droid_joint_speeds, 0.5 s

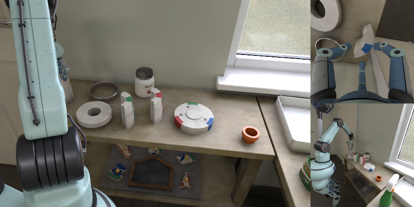R joints -44 30 88 -6 57 -39, 387 376 149, -1 -1 -100, 7 100 -1, 60, tips 0 -38 146, 33 19 146, -33 19 146. Torso joints 291. Base. Camera -242 -322 693, 72 30 -62, 40 -92 3

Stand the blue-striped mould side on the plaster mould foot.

[-0.02, 0.05, -0.07, 0.00, 0.01, 0.02, 0.57, 0.000, 0.000, 0.000, 0.000, 0.000, 0.000, 0.000, 0.000, 0.000, 0.000, 0.000, 0.000, 0.000]
